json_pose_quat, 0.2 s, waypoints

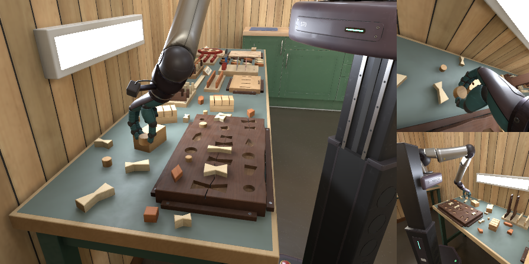R 445 -255 88, 1 0 -100, 45 -90 0, 28, tips 15 25 124, 24 68 125, 6 69 125, -10 42 56, -22 42 51. Base. Camera 583 432 429, -36 -83 -43, -92 40 -1
{"arm": {"position": [0.445, -0.255, 0.088], "rotation": [0.002, 0.973, 0.229, 0.003], "gripper": 0.028, "thumb": [0.015, 0.025, 0.124], "index": [0.024, 0.068, 0.125], "middle": [0.006, 0.069, 0.125], "ring": [-0.010, 0.042, 0.056], "little": [-0.022, 0.042, 0.051]}, "base": [0.000, 0.000, 0.000]}

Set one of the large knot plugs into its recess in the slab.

{"arm": {"position": [0.381, -0.227, 0.088], "rotation": [0.000, 0.985, 0.173, 0.001], "gripper": 0.014, "thumb": [0.016, 0.036, 0.121], "index": [0.023, 0.061, 0.123], "middle": [0.006, 0.065, 0.124], "ring": [-0.010, 0.041, 0.057], "little": [-0.021, 0.041, 0.051]}}
